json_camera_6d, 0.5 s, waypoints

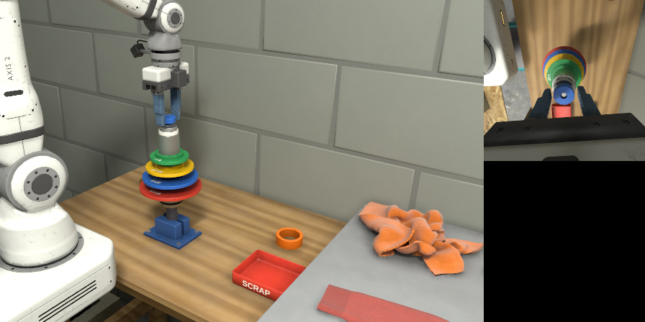R -170 -101 1092, -2 92 38, 50 -32 81, 46. Camera 643, 2 -92 -38
{"arm": {"position": [-0.170, -0.101, 1.092], "rotation": [-0.867, -0.205, 0.454, 0.498, -0.322, 0.805], "gripper": 0.046}}

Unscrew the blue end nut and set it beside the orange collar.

{"arm": {"position": [-0.170, -0.101, 1.092], "rotation": [0.104, -0.378, 0.920, 0.994, 0.060, -0.087], "gripper": 0.046}}
